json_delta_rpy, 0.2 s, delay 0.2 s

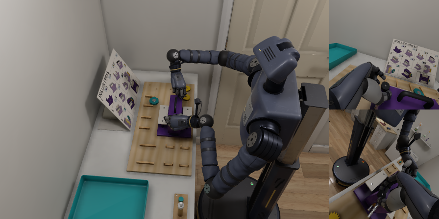R 454 -259 963, 0 1 -100, -47 88 1, 18, tips 16 29 125, 24 62 125, 7 63 125, -9 40 59, -21 39 54. L 480 -83 963, 50 -64 -58, -83 -54 -11, 20, tips 15 -22 124, 16 -72 126, 6 -43 74, -10 -40 66, -21 -39 59. Base. Camera 293 947 2147, 14 -67 -73, -98 -20 0

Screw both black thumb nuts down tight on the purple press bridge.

{"right": {"grip": 0.04, "ring": {"ring_x": -1.0, "ring_y": 0.7, "ring_z": -0.4}}, "left": {"position": {"x": -0.8, "y": 0.1, "z": -1.0}, "rotation": {"roll": -3.2, "pitch": -0.6, "yaw": 3.1}, "grip": 0.11, "thumb": {"thumb_x": 0.1, "thumb_y": -2.0, "thumb_z": 0.0}, "index": {"index_x": 0.1, "index_y": 2.4, "index_z": 0.1}}}
